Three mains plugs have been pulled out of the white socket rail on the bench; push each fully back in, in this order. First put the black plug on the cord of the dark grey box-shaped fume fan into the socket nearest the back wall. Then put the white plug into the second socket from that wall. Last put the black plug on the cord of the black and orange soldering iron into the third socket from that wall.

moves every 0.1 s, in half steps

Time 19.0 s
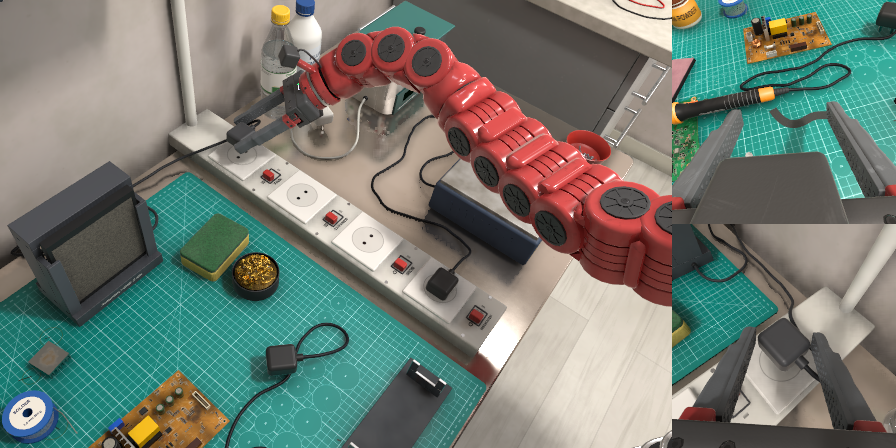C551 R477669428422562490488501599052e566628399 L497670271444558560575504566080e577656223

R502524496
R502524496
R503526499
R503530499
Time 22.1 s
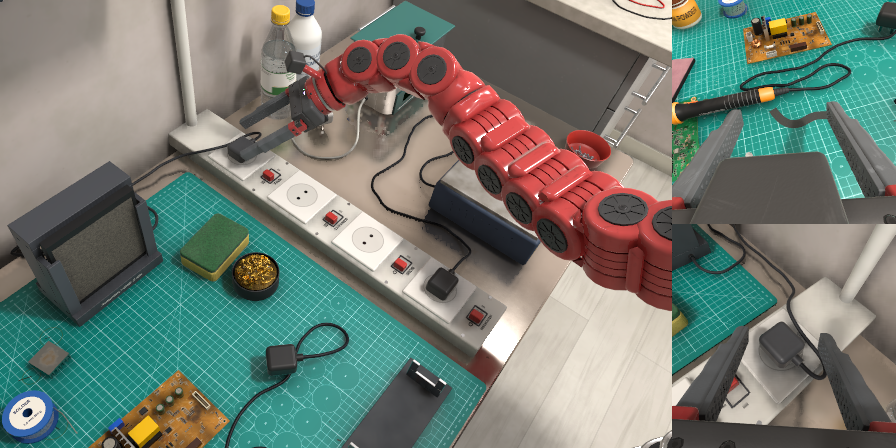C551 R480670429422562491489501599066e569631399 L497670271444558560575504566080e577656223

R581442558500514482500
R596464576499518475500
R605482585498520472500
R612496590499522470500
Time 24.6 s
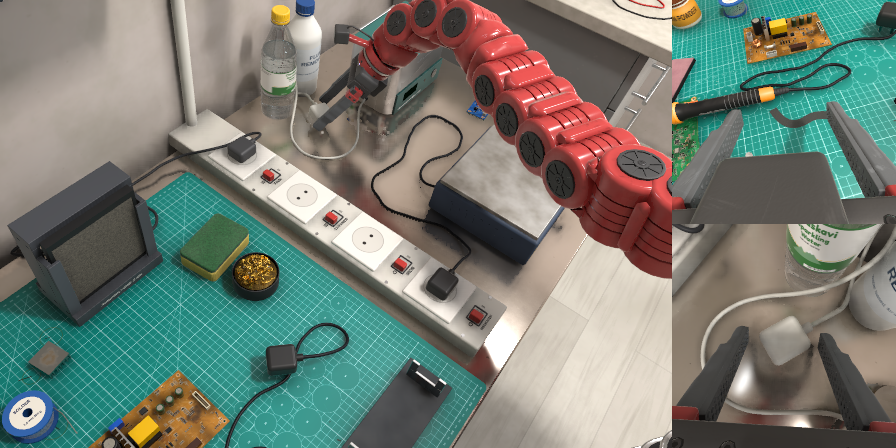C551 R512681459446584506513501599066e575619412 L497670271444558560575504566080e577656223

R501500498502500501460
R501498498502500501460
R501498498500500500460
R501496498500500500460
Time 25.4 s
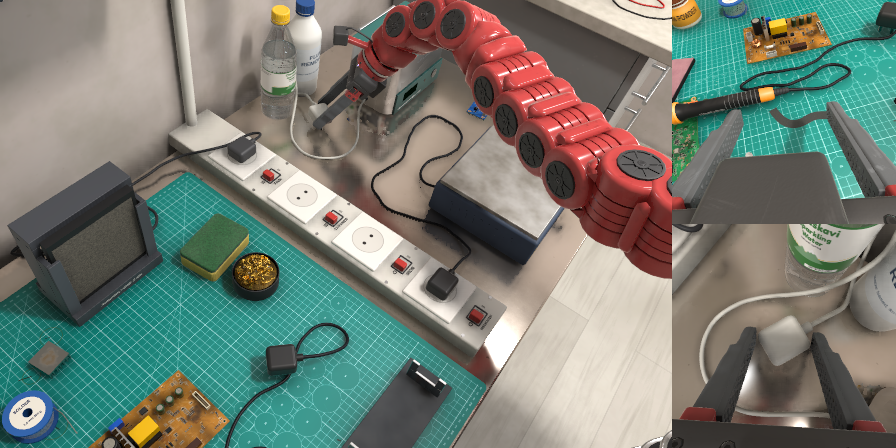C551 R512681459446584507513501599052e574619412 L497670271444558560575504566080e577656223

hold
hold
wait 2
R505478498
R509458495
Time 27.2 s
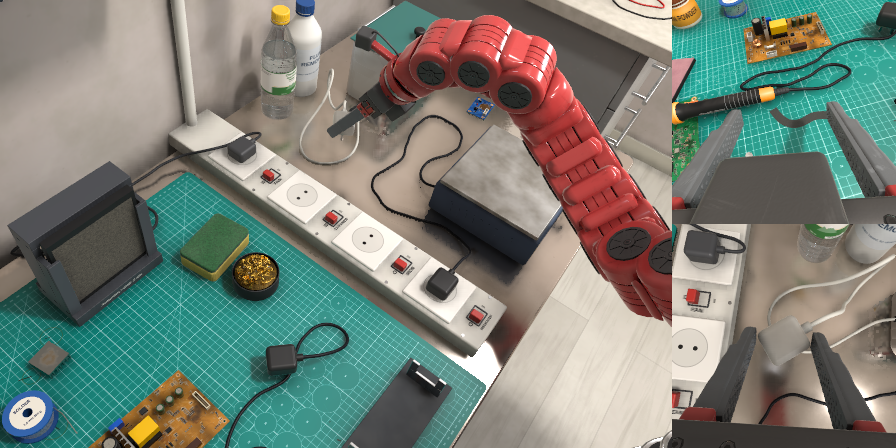C551 R520663432458584534561499579052e592627397 L497670271444558560575504566080e577656223

R484498419496552503500e444514450 L503498499e497500501
R476500421497552501500
R466506423497552501500
R457512425497552501500
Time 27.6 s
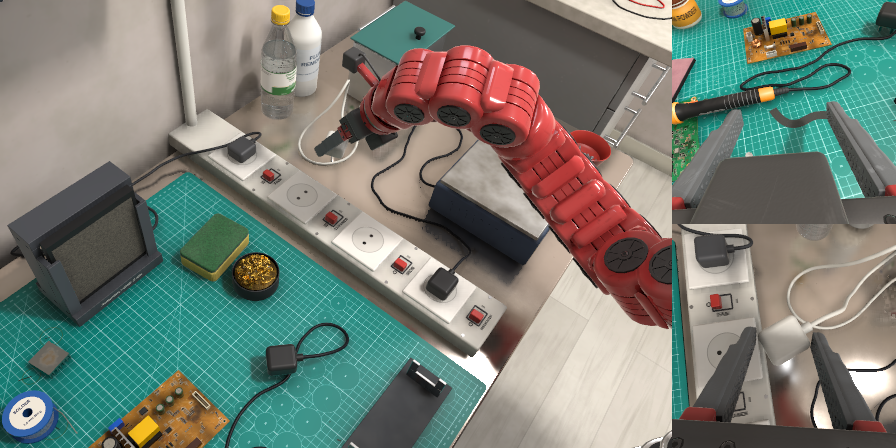C551 R517663421466584542578500562052e583629388 L497670271444558560575504566080e577656223

R448516430499552502500
R441518435501550503500
R447518445502542501500
R459514456502534501500
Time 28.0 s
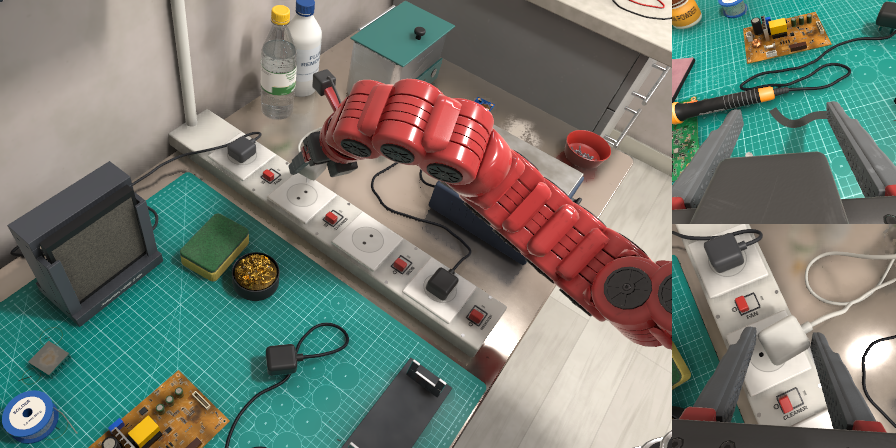C551 R507667411479585549593502537052e567630373 L497670271444558560575504566080e577656223

R477508469
R489502481502512501500
L502496501
hold
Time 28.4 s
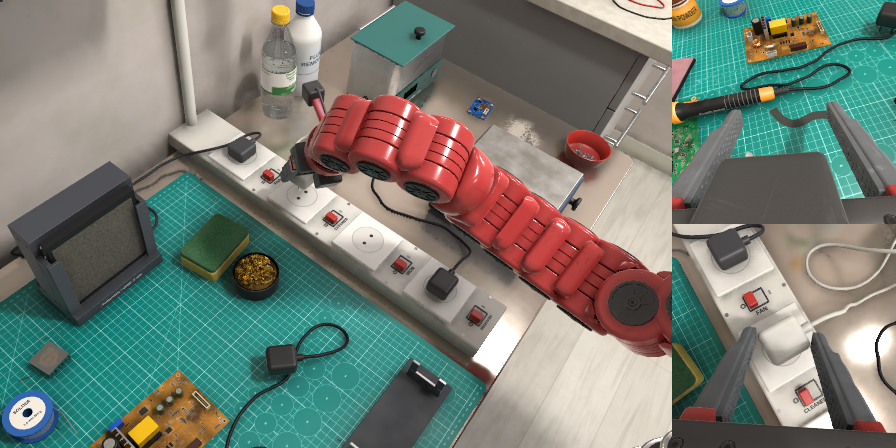C551 R505668408482584551595502530052e562630365 L497670271444558560575504566080e577656223

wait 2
L503498499
hold
R500506500
R500516500501500498500
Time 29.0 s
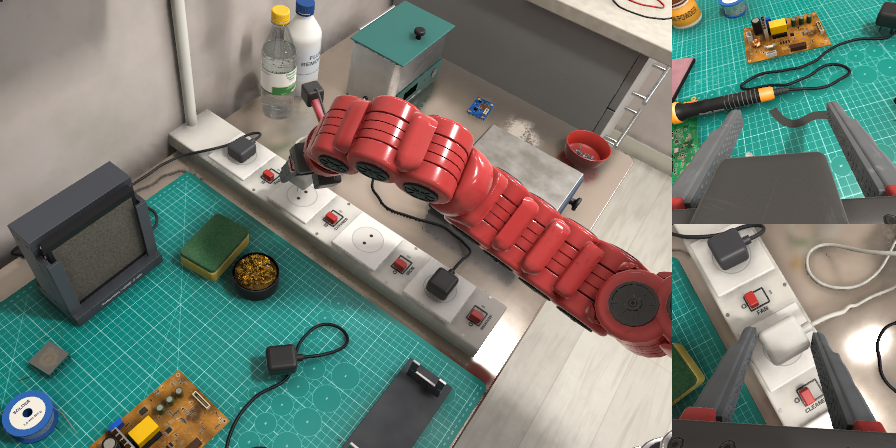C551 R505668408482584551595502530052e561630364 L497670271444558560575504566080e577656223

R500526500
R503528499
R504530500
R504534500
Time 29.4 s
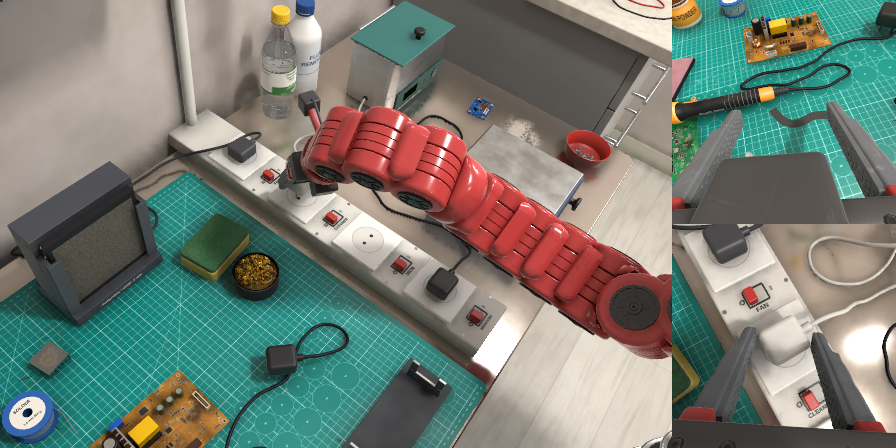C551 R505672408483584552595501530052e561632364 L497670271444558560575504566080e577656223

R503540499
R500548500
R500540500
hold
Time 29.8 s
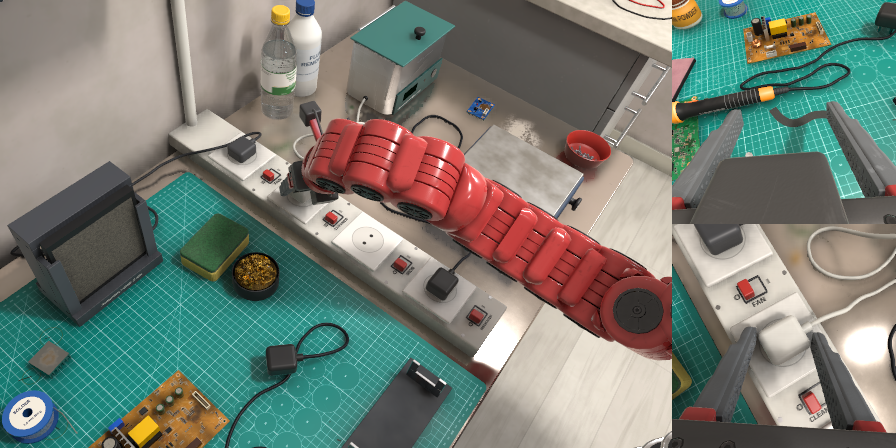C551 R505676408483583553595501530052e562635364 L498670271444558560575504566080e577656223

R499522502
R499508502496500498500
R498500499
R498494499
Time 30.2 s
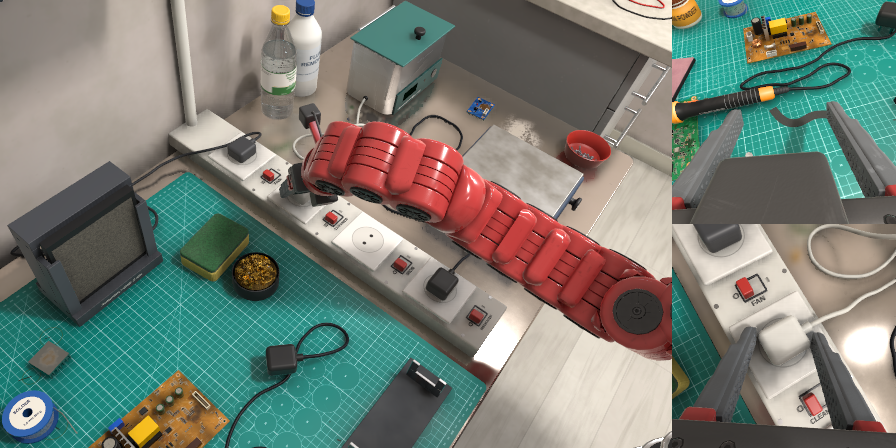C551 R505677408484584552596500530052e562635363 L497670271444558560575504566080e577656223

R500492500
hold
hold
R500494500499500502514
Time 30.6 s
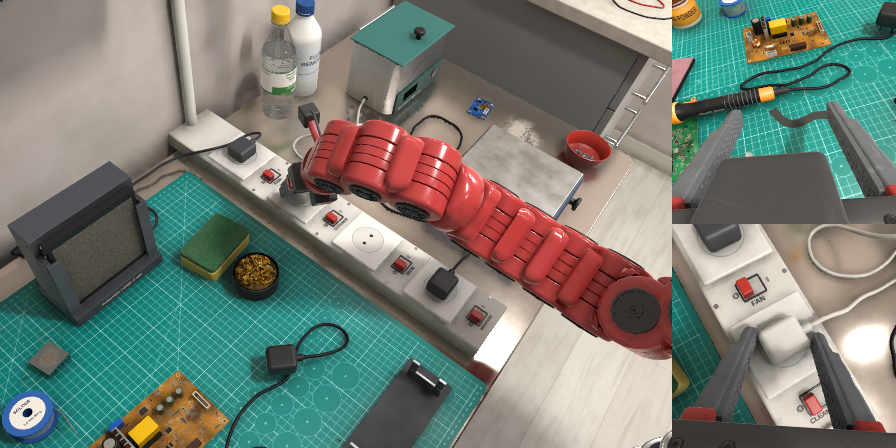C551 R505677408484584552596500530052e562635364 L497670271444558560575504566080e577656223

R498496499
R498498499
hold
hold
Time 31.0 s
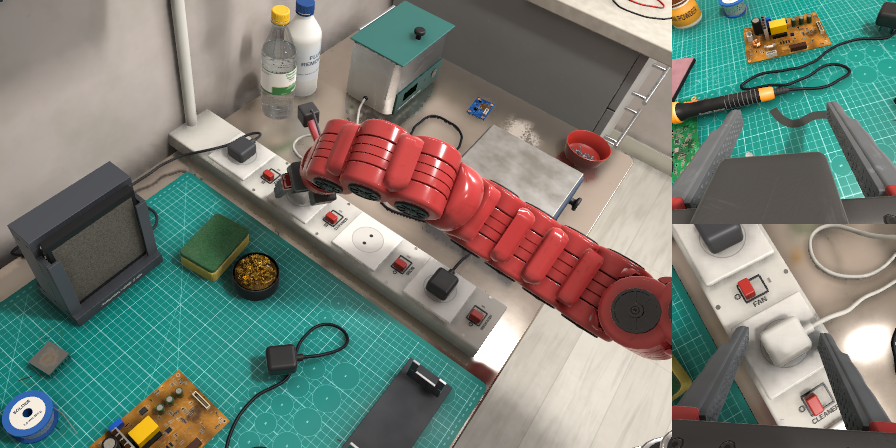C551 R505677408484584552596501530066e562635364 L497670271444558560575504566080e577656223

hold
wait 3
R503492499 L500494500
R503480499e496490500 L500482500e497484501
R503464499e496472500 L500464500e497466501
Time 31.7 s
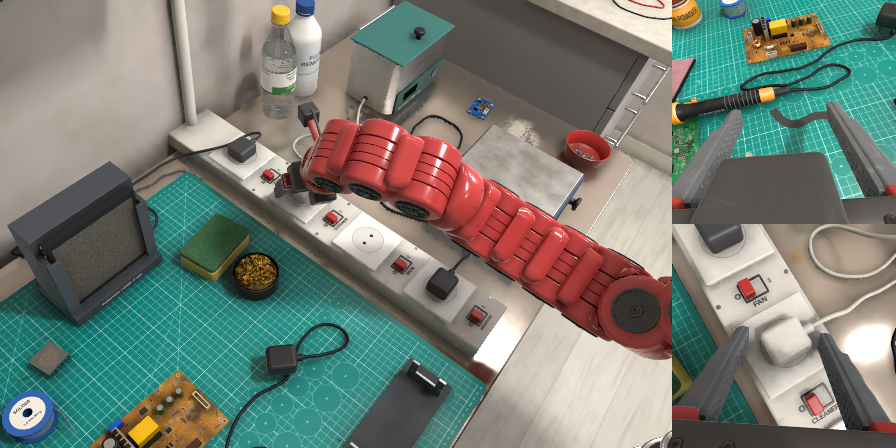C551 R505677408483584552596501530066e562634364 L497670271444558560575504566080e577656223

R502446501e496452498 L503444499e498448499
R504430502e495438497 L503430499e496438498
R504432500e495438497 L503432499e496438500
R503434499e495440497 L501436498e497440501
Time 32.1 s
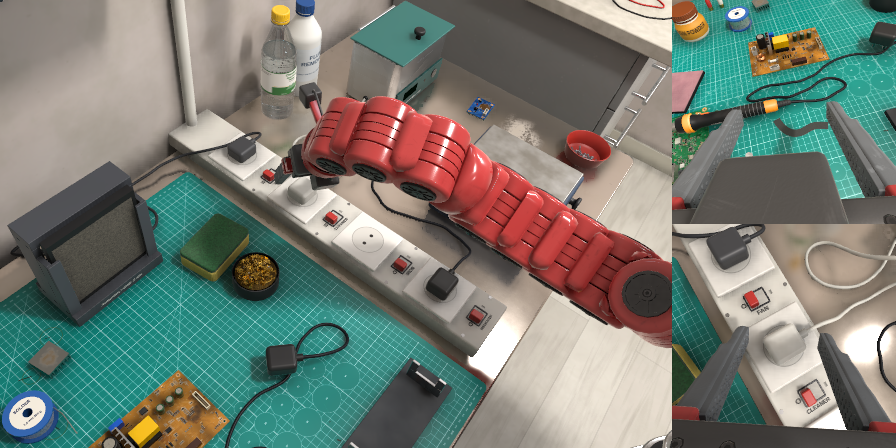C551 R505667408483584552595501530066e562626364 L497660271444558560575504566080e577647223

R503438499e497440496 L501438498e497440501
R503438499e497440496 L503438499e500440500
R503444499e497444496 L503444499e500444500
R503458499e499456497 L502456501e502454501
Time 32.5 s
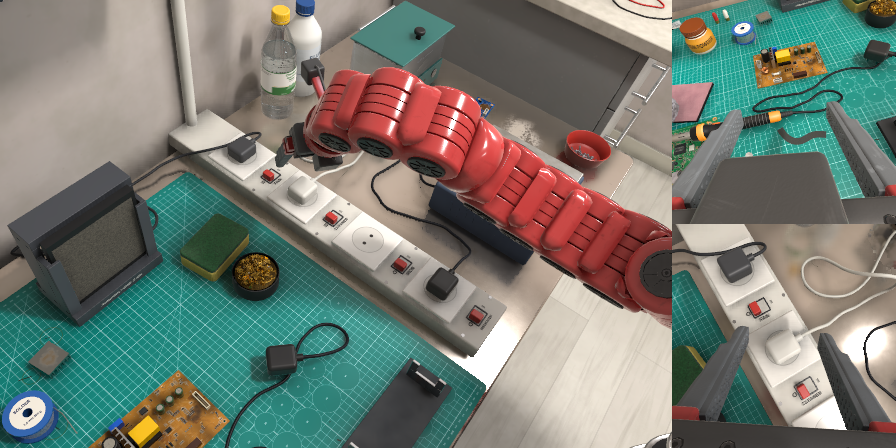C551 R505659408483584552596501530066e562617364 L497652271444558560575504566080e577638223

hold
R502488501
L503496499
hold
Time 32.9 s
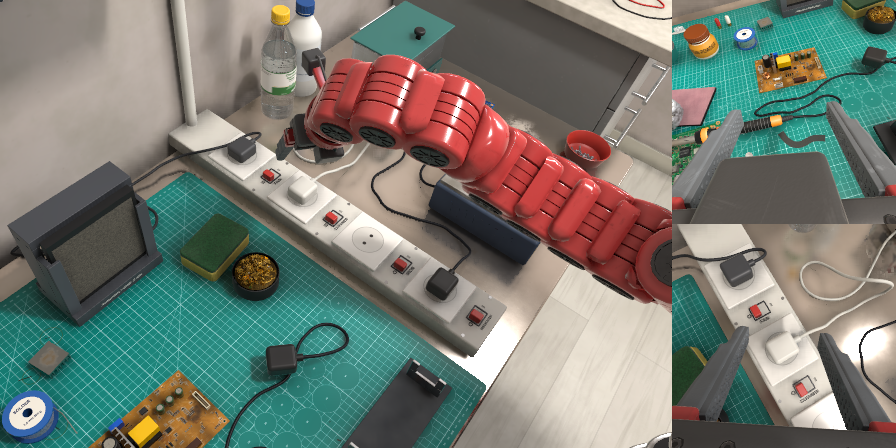C551 R505656408483584552596501530066e562614364 L497648271444558560575504566080e577634223

hold
R503496499
hold
R501496494500496500484
R499496484500490500500
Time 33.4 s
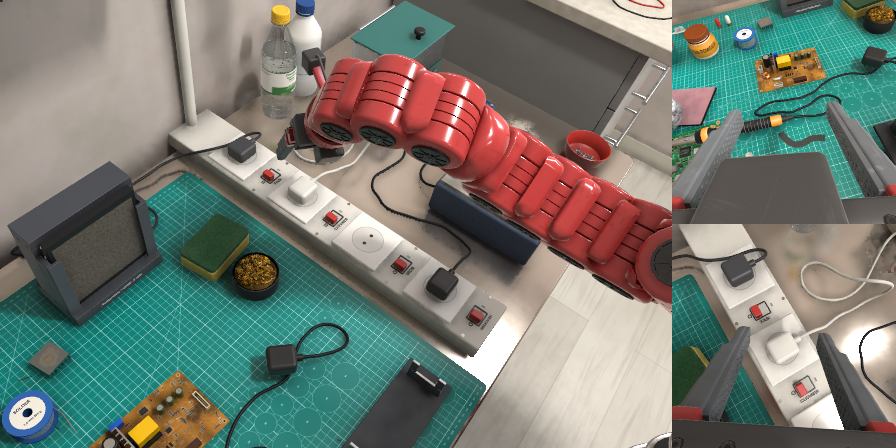C551 R505655408483584552595501530063e562614364 L497648271444558560575504566080e577634223

R498494468500482500500
R495494446502470501500
R493492428502460501500e535508515
R493494414500452500500e539504515 Le499500502
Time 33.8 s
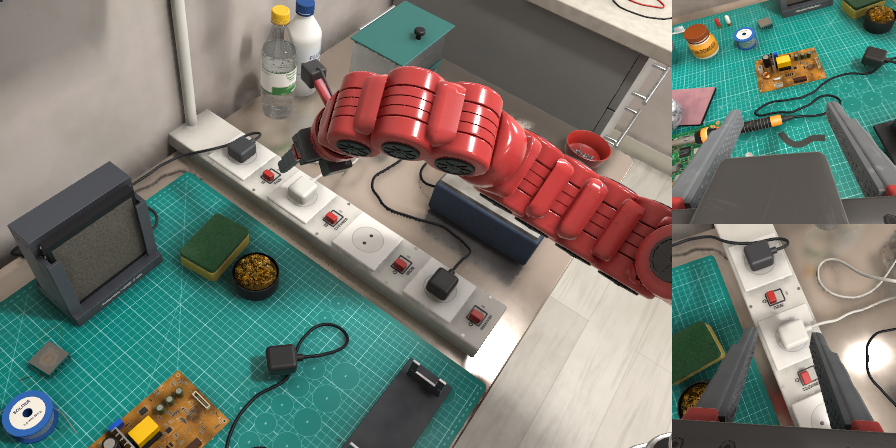C551 R504654400475583549589501545050e566615366 L497648271444558560575504566080e577634223

R493496405500448500500
R492498403500446500500
R492500403500446500500
R493500401500446500500
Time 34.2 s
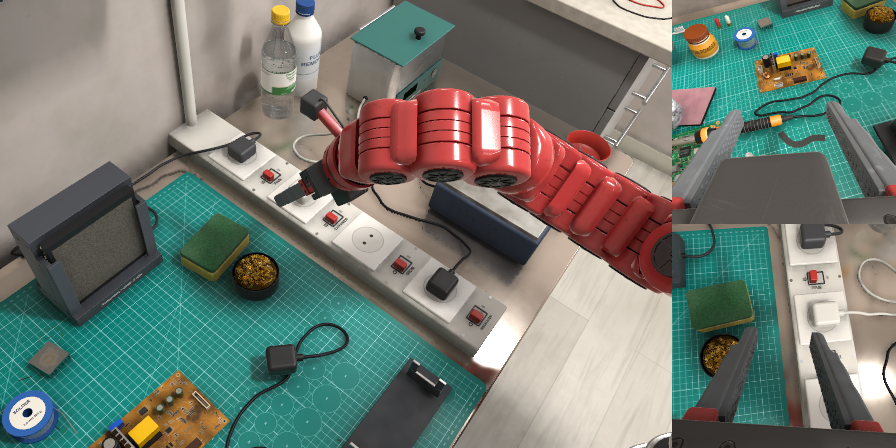C551 R502654385462583541573500568050e572616368 L497648271444558560575504566080e577634223

R497506403500446500500
R499508402499446502500
R499512402497446501500
R500514400497444501500
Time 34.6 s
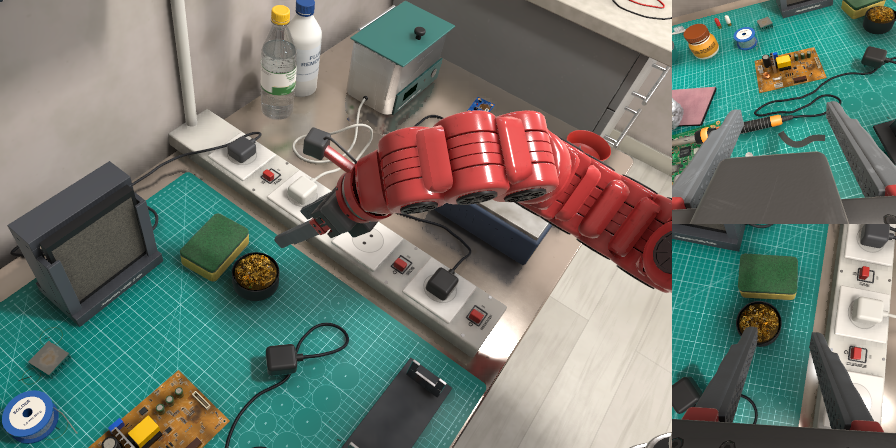C551 R502656370451583529551500586050e576618368 L497648271444558560575504566080e577634223

R501516402497446501500
R504520402499444502500
R506524401499444502500
R510530402500444500500
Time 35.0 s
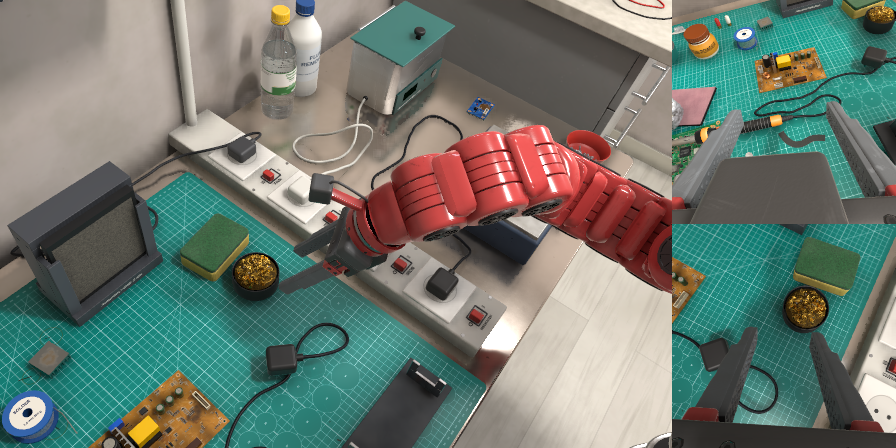C551 R503660355445582513523500597050e580621368 L497648271444558560575504566080e577634223

R510532402499446502500
R510532407499448502500
R510530416499452502500
R509524431499462502500e507522490
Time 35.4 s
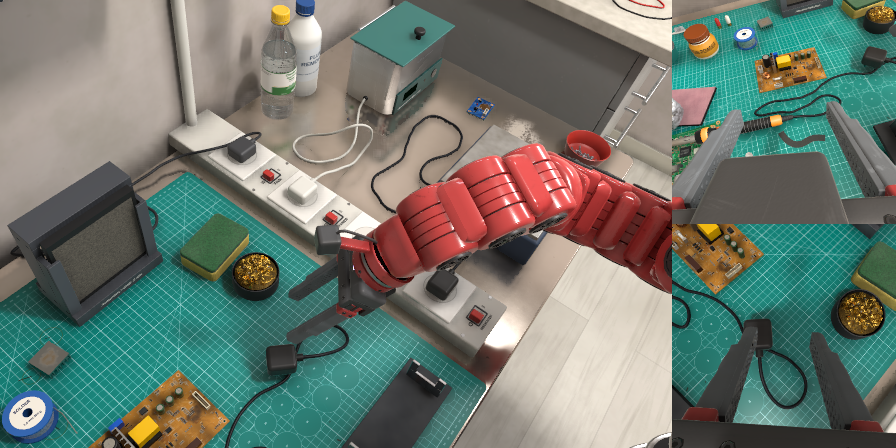C551 R504665342443582500499500600050e582625367 L497648271444558560575504566080e577634223

R509518451499472502500e504520491
hold
R502502487
hold
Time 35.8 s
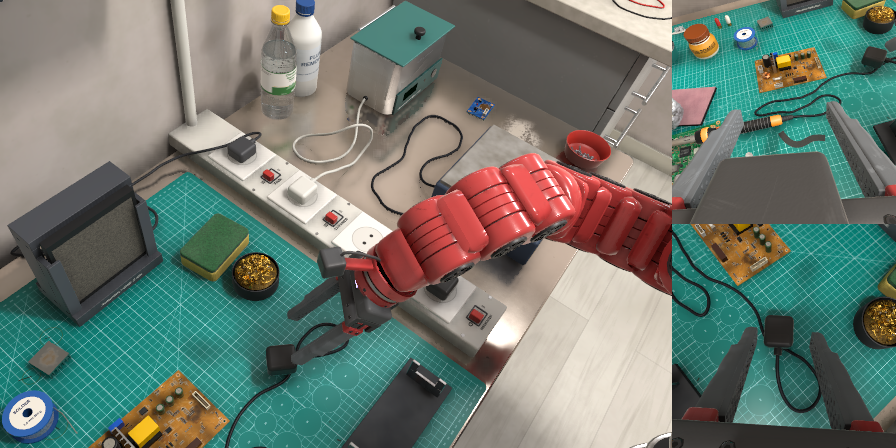C551 R505667336443582493487500599050e583627366 L497648271444558560575504566080e577634223

hold
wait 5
R496510498500498500500
R493522496
R487540494
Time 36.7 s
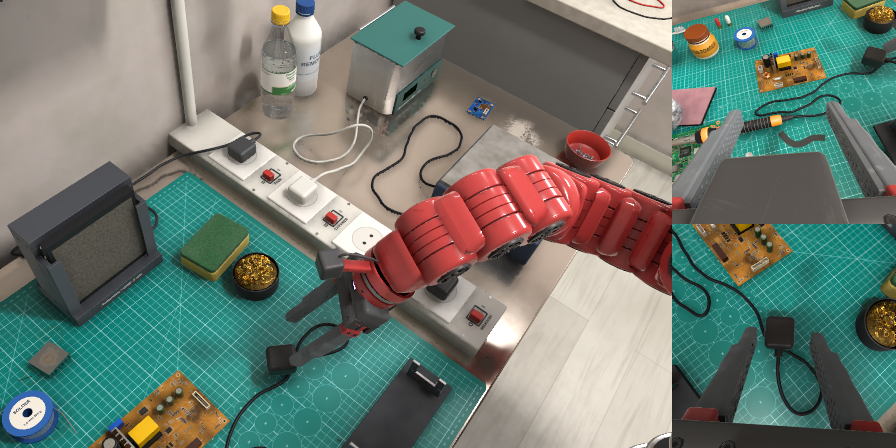C551 R504669335443582492486500599050e583628366 L497648271444558560575504566080e577634223

R486550493502498501500
R485550490
R486544493502498501500
R487536494500498500500
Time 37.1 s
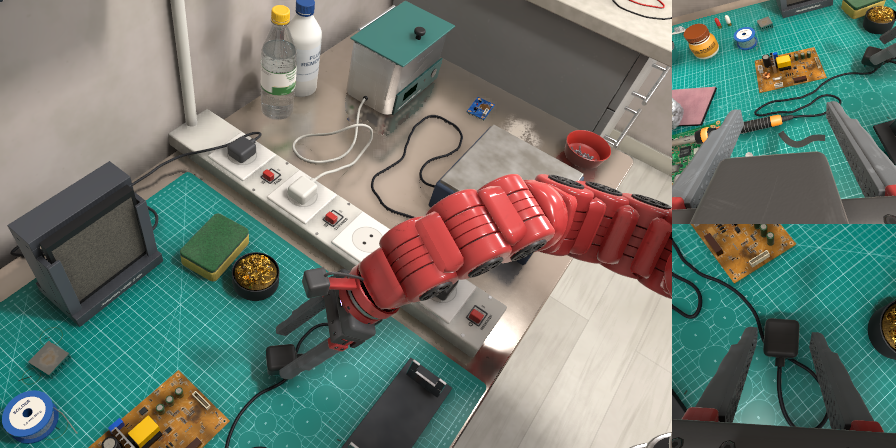C551 R501677335443582492486500599050e583631364 L497648271444558560575504566080e577634223

R487526494
R491516496
hold
hold
